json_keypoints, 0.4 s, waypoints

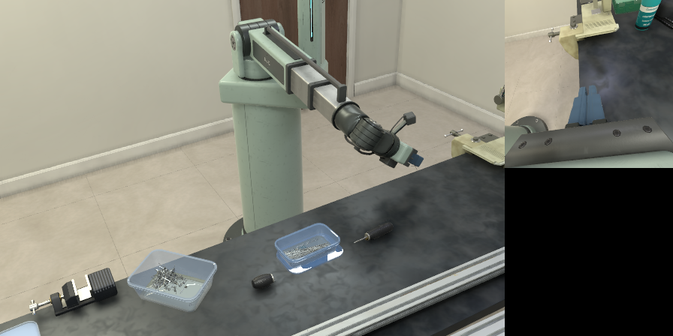R 473 580 62, -58 54 -60, 68 73 0, 4. Camera 1733 593 792, -80 -31 -52, -32 94 -7
{"arm": {"points": [542.4, 514.9, 134.5, 464.3, 571.4, 62.0, 480.8, 589.1, 62.1]}}

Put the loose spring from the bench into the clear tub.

{"arm": {"points": [588.1, 477.2, 180.0, 518.2, 544.5, 108.2, 538.7, 560.6, 108.1]}}
